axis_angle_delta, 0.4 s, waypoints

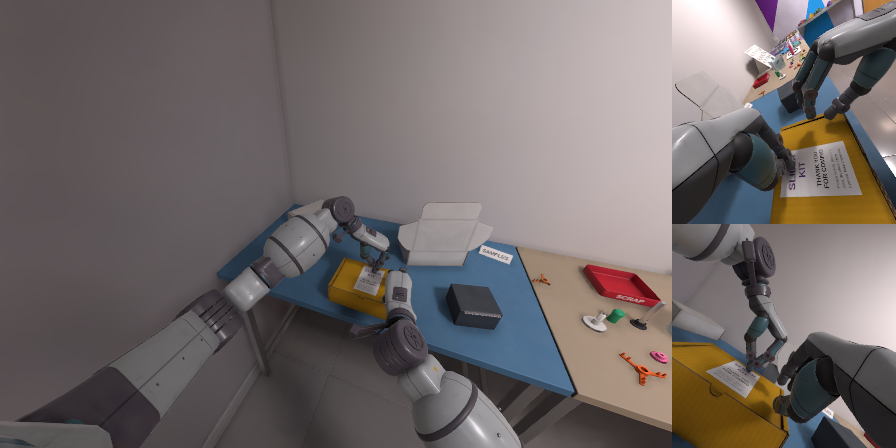R 662 -23 994, 67 -3 -74, 74 -2 67, 19, tips 22 38 153, 30 77 155, 6 77 155. L 763 48 976, 1 -7 -100, -20 98 -7, 0, tips 20 -64 145, 33 -58 153, 5 -61 153. Base. Head 15 33. Camera 142 22 1547, 81 22 -54, 26 -97 0

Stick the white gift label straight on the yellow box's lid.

right position: 0.4 0.0 -1.2; rotation: -0.17 -0.24 -0.96 0.1; gripper: 1.9; thumb: 0.0 0.0 0.0; index: 0.1 -0.1 0.0; middle: 0.0 0.0 0.0
left position: 0.0 0.1 -0.3; rotation: 0.41 0.89 -0.20 0.2; thumb: -0.4 1.4 0.3; index: 0.3 -0.8 0.3; middle: -0.1 -0.4 0.2
base: 0.0 0.0 0.0
